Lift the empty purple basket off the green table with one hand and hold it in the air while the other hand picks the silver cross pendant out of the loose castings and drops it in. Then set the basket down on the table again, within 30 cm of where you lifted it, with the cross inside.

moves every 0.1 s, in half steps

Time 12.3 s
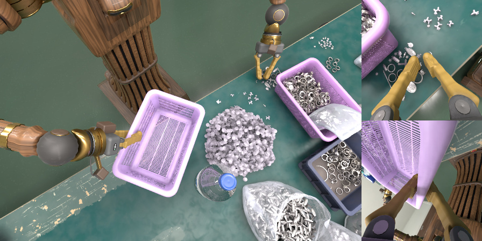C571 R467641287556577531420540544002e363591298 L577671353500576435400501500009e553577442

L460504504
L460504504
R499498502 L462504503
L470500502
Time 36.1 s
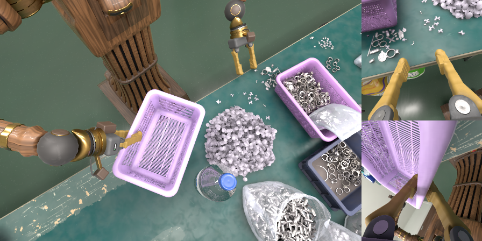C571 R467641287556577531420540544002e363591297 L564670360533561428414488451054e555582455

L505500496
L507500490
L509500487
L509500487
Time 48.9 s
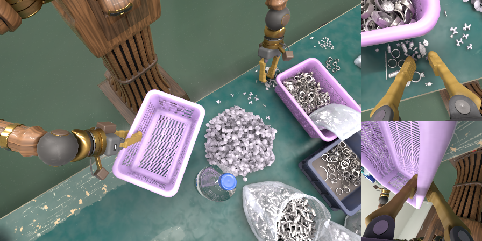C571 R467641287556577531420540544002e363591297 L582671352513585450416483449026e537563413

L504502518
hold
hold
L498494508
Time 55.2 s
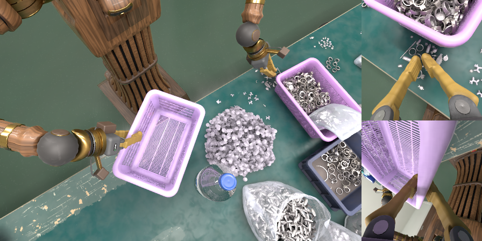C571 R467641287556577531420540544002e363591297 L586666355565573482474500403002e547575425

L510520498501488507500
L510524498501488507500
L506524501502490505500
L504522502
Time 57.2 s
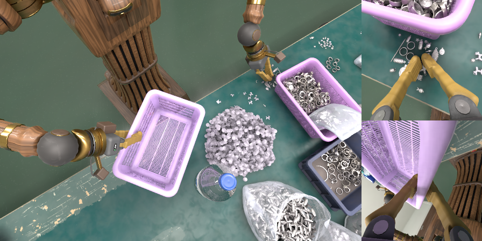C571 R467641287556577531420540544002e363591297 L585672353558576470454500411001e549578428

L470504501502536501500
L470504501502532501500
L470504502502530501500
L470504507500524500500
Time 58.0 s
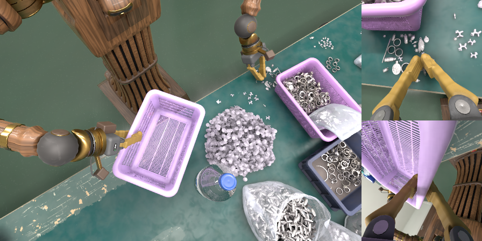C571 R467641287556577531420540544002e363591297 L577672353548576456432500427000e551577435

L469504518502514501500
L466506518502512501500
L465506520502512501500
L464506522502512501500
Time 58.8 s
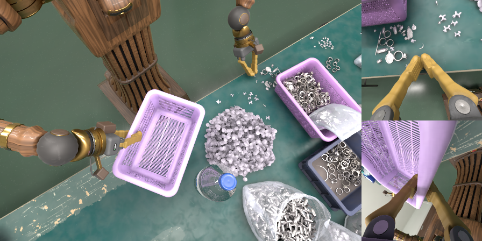C571 R467641287556577531420540544002e363591297 L569671358542575449423500436000e553577442

L482510518502508501500
hold
L492506507502504501500
hold
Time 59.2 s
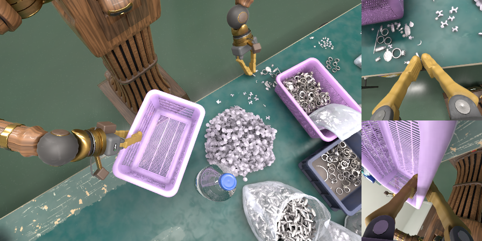C571 R467641287556577531420540544002e363591297 L568672359540575448421500439002e553577444

L494506508
hold
R498498504 L497498501500500500500
hold
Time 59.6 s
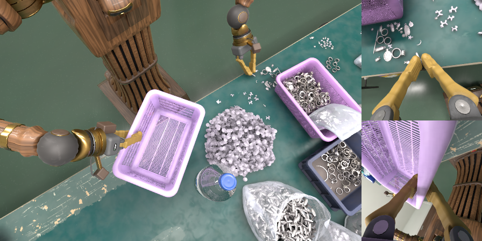C571 R467641287556577531420540544002e363591297 L568672359540576448421500439002e553577444

hold
hold
L498498504
hold
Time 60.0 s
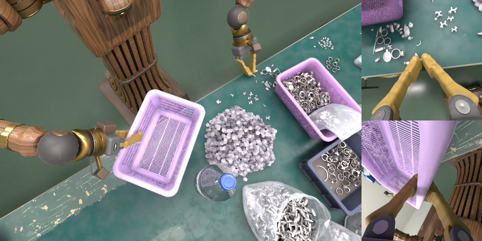C571 R467641287556577531420540544002e363591297 L568671358540576448421500439002e553577444

hold
L498492504500500500525
L498484504
L501480503500494500500
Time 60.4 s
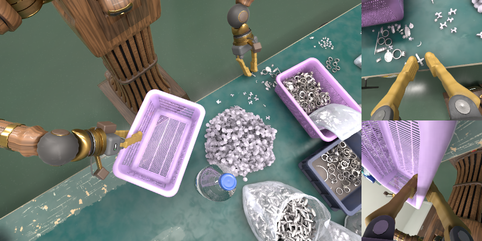C571 R467641287556577531420540544002e363591297 L568670358540575448421500439024e553577444

L504480502500488500513
L509484500500478500500
L514486498502472501500
L514490498502468501500
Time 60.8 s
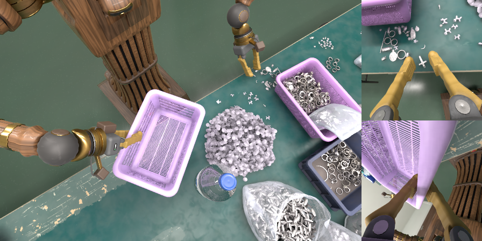C571 R467641287556577531420540544002e363591297 L570668358545576453428500430028e552575442

L514492498502468501500
L512494499502474501500
L509496500500482500500
L504496502500490500500
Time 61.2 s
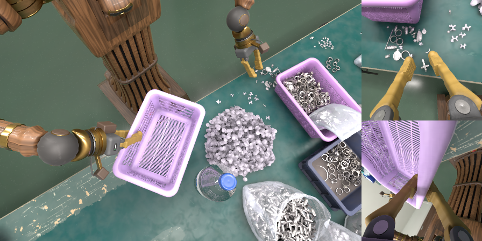C571 R467641287556577531420540544002e363591297 L572667357551576460438500422028e551574438

hold
hold
hold
L498500504500500500479
hold
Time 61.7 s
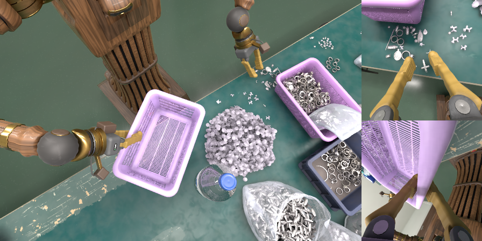C571 R467641287556577531420540544002e363591297 L572667357551576460439500421026e551574437

hold
hold
hold
L498502504502496501500
L499508502502494501500
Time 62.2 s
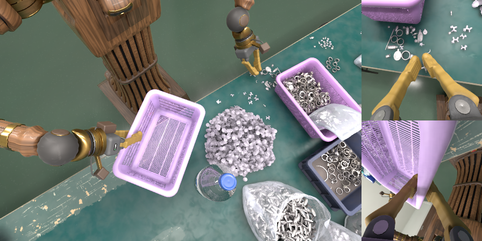C571 R467641287556577531420540544002e363591297 L572667357551576461439500421005e551574437

L503514499503490504500
L503518499504488505500
L503520499504490505500
L500520500503492504500
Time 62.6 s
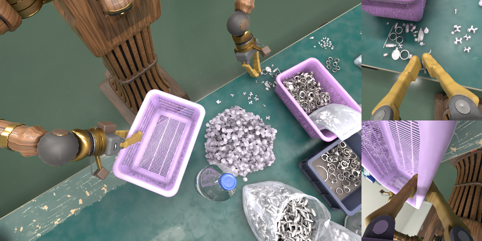C571 R467641287556577531420540544002e363591297 L572670356552578465443500418005e550575434

L499518502
L498516504
hold
hold
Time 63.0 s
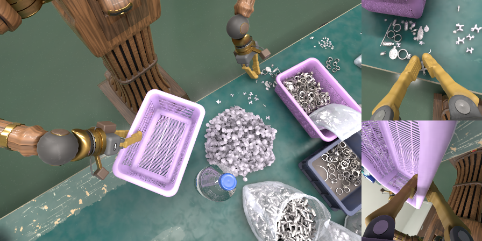C571 R467641288556577531420540544002e363591297 L573672356552578466445500416005e550576433

L495506504
L495506506
L492506507502504501500
L489506508502508501500
L487506512502512501500
L485506512502514501500
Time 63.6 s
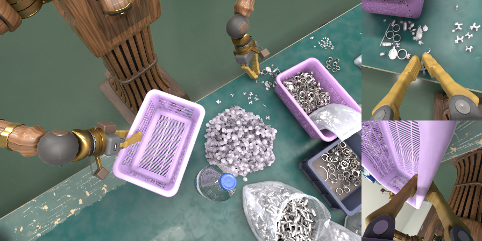C571 R467641287556577531420540544002e363591297 L572672356551578464443500418003e550576433

L486506515502518501500
L483506516502522501500
L483506516502524501500
L482506518501524503500
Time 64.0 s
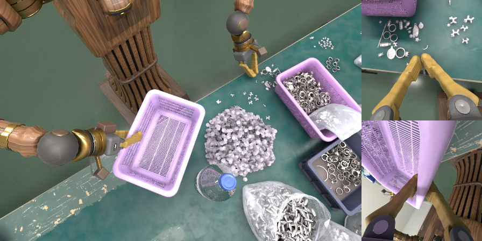C571 R467641287556577531420540544002e363591297 L570672357547578459435500424001e551576437

L483506516502524501500
L483506516502522501500
L486506515502518501500
L486506513502514501500
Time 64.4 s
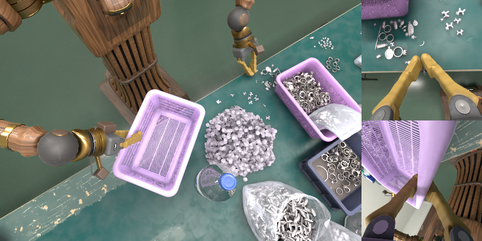C571 R467641287556577531420540544002e363591297 L569672358542578454426500432001e552576441

L489506512502510501500
hold
L494506508502504501500
hold
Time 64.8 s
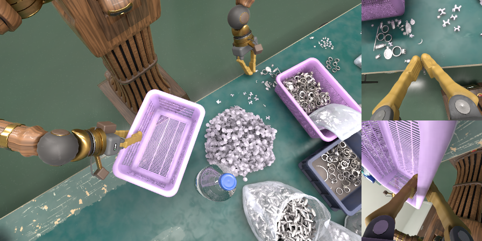C571 R467641287556577531420540544002e363591297 L568672359540578453424500436001e552576442

L495498509
L495492509500502500505
L494488508496502498500
L494486508492502494500
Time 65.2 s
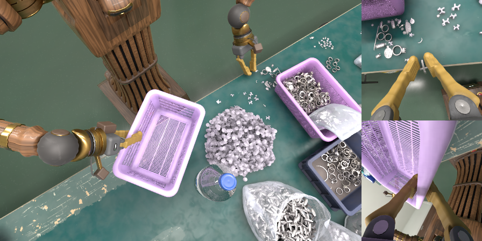C571 R467641287556577531420540544002e363591297 L567671360540578452423500436011e552575443

L491488509484502487500
L490492515478502482506
L487496516470504476500
L486494518464506473505
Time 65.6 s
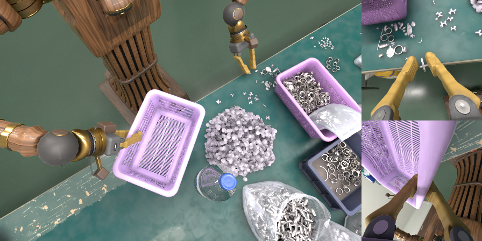C571 R467641287556577531420540544002e363591297 L566670361545570444422500437017e554581450

L486494518461506471500
L486492520461506471504
L485492517464506473500
L486492515469504477500
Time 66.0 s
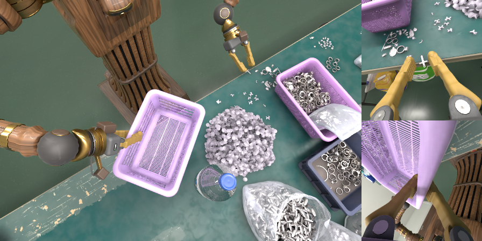C571 R467641287556577531420540544002e363591297 L564669363552550431420500440026e555593458

L487494512476504481500
L491496509484502487500
L495498506490502493500
L497498505
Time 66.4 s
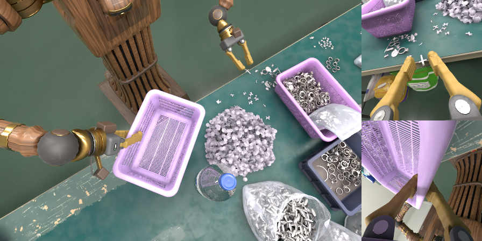C571 R467641287556577531420540544002e363591297 L563669364555539426419500441026e555598460

L498498504
hold
hold
L498500504497500496486
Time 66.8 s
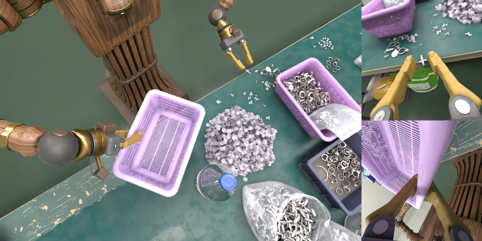C571 R467641287556577531420540544002e363591297 L563669365555538425419500441026e555599461

L498504504492498494500
L498510504486498488500
L497514501480496483500
L497514501474496480500
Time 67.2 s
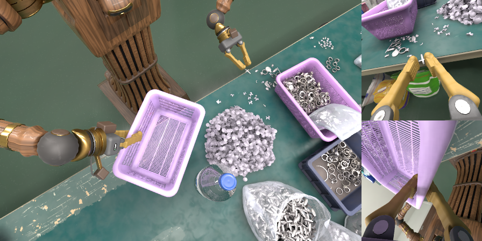C571 R467641287556577531420540544002e363591297 L563670365558529424420501440012e555602459

L495514502474494480500
L497512501479496485500
L498508499484498487500
L502504496
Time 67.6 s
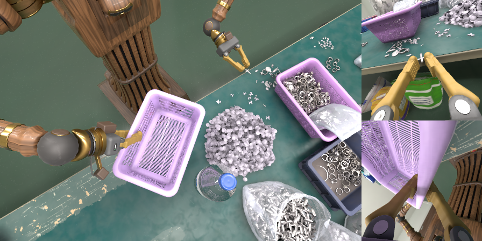C571 R467641287556577531420540544002e363591297 L563672364561515422421500438012e554609455

L503504495
L503502495
hold
hold
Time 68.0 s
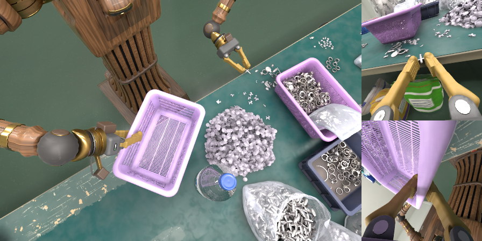C571 R467641287556577531420540544002e363591297 L564673363561513422421500438012e554611454

L499498502
L499498502500500500488
hold
hold
hold
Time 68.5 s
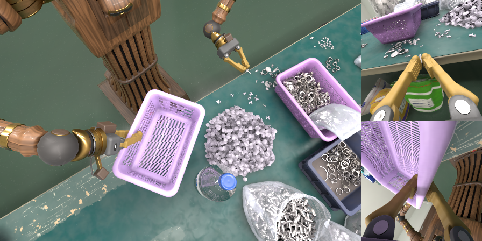C571 R467641287556577531420540544002e363591297 L564673363561513422421500438002e554610454

hold
hold
hold
Le495524506
Le493534523
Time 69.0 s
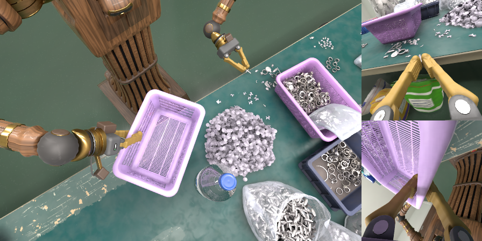C571 R467641287556577531420540544002e363591297 L564673363561513422421500438001e554611454

Le487548534
L498498504500500500500e485550537
Le483550534
L498498504e483548529
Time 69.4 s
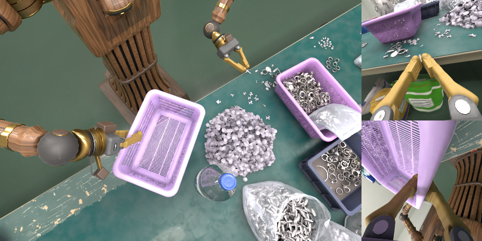C571 R467641287556577531420540544002e363591297 L564673363562514422422500438001e552618462

L498496504e484542523
L499490502
L502480496
L510474485
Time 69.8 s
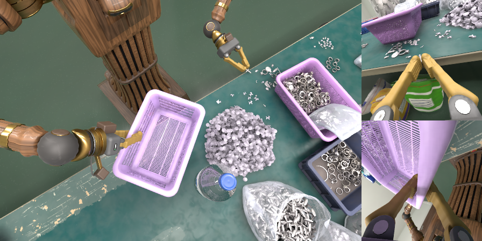C571 R467641287556577531420540544002e363591297 L564672363562514422422500438001e550622467

L519470472
L524464461502502501500
L525454456506506501500
L519434467514514503500
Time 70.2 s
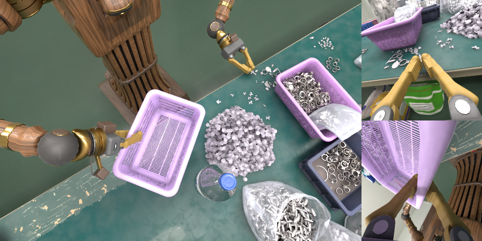C571 R467641287556577531420540544002e363591297 L567667358561514422421501439001e551619465

L510416480524522506500
L501400494530530507500
L494392499534534508500
L489388503537536507500
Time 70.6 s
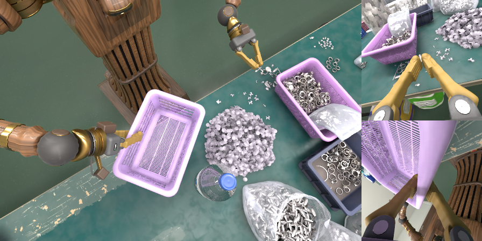C571 R467641287556577531420540544002e363591297 L569654355550528418414506450002e553607470

L487386504536538509500
L487388504536538509500
L484388501536536509500
L471392490534536508500
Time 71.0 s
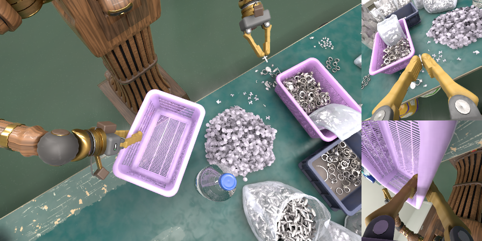C571 R467641287556577531420540544002e363591297 L567637355532546417405510469001e552589476

L457398478534534508500
L436412458529530508500e471332398
L416430439528526507500e466350373
L399454421522520505500
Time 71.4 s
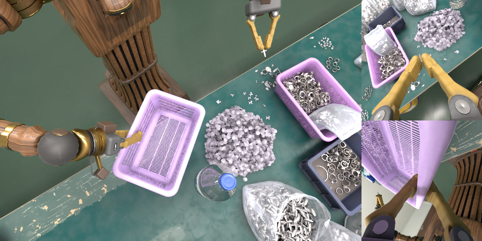C571 R467641288555577531420540544002e363591297 L561625351517560421401510486001e549566468

L386474410521518504500
L378488404516516504500
L376494403514516503500
L375496402514514503500
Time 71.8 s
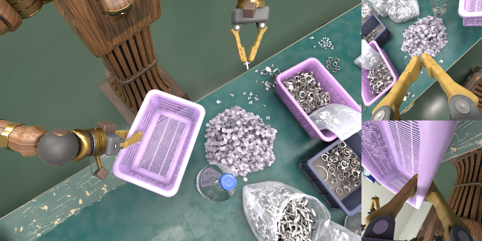C571 R467641287556577531420540544002e363591298 L543620335507569428400509498001e543553448

L377496403514514503500
L375496402513514505500
L377496403513514505500
L376494403512514504500
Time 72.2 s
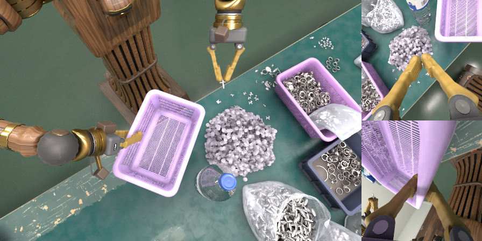C571 R467641287556577531420540544002e363591298 L527620321502574433400507505001e536550428

L378494404512514504500
L378494404512514504500
L378494404513514505500
L380496405513514505500
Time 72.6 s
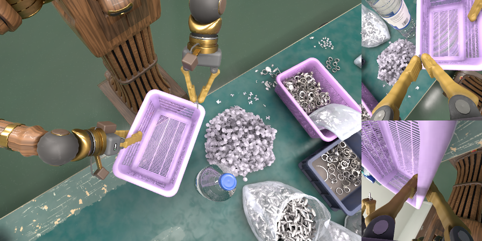C571 R467641287556577531420540544002e363591298 L507619304495579439401504513001e527553410

L382498406512514504500
L395512419510512503500
L412530435508510502500
L438552455
